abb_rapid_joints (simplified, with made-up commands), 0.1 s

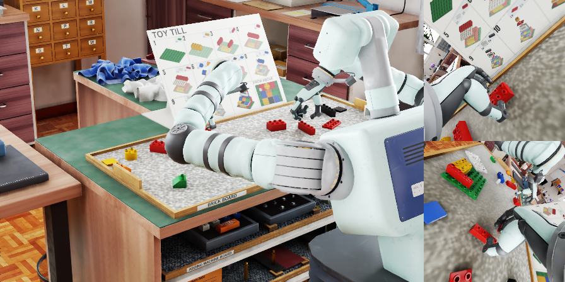R joints 75 67 -28 105 130 -96 5, 556 -177 41, 0 0 -100, 25 97 0, 16, tips 14 19 91, 14 60 92, 5 36 62. L joints 97 40 -49 85 83 -115 101, 695 83 32, 0 0 -100, -99 -14 0, 30, tips 13 -10 91, 13 -68 92, 5 -37 62. Torso joints 76. Camera -785 1135 723, 75 -55 -37, -59 -81 1
T_ROB_R: MoveAbsJ [75.4,67.0,-28.1,104.8,130.2,-96.0,5.3], v10, fine, tool0;
T_ROB_R: g_MoveTo 16.0;
T_ROB_R: Set_thumb [13.6,19.4,90.6];
T_ROB_R: Set_index [13.9,59.7,91.7];
T_ROB_R: Set_middle [5.4,36.3,62.3];
T_ROB_L: MoveAbsJ [97.4,39.7,-48.8,84.6,83.1,-115.2,101.1], v10, fine, tool0;
T_ROB_L: g_MoveTo 29.6;
T_ROB_L: Set_thumb [13.1,-10.3,91.0];
T_ROB_L: Set_index [13.0,-68.3,91.8];
T_ROB_L: Set_middle [5.2,-36.6,62.4];
Set_torso [76.3];

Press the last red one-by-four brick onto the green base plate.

T_ROB_R: MoveAbsJ [75.7,70.3,-28.9,109.8,123.0,-90.8,17.6], v200, fine, tool0;
T_ROB_R: g_MoveTo 35.0;
T_ROB_R: Set_thumb [12.6,5.2,96.7];
T_ROB_R: Set_index [12.9,75.9,99.2];
T_ROB_R: Set_middle [5.5,36.2,62.1];
T_ROB_L: Set_thumb [13.2,-9.5,91.1];
T_ROB_L: Set_middle [5.2,-36.6,62.9];
